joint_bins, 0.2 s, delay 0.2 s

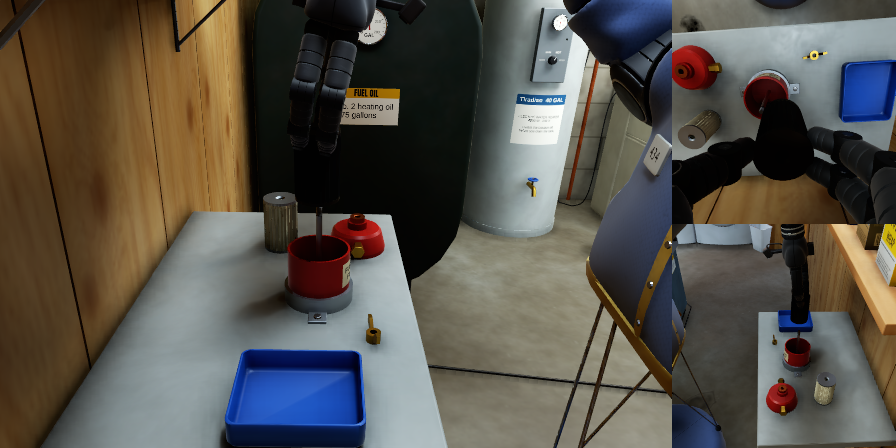R joints 139 18 -105 121 -69 31 105, 579 42 247, 17 -1 -99, 4 100 0, 43, tips 0 -36 176, 15 30 178, -15 31 178. Torso joints 460. Camera 512 631 389, 7 -91 -41, -100 -9 2

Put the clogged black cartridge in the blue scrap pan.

119 111 128 122 135 117 125 47 128 128 128 128 128 128 128 128 128 128
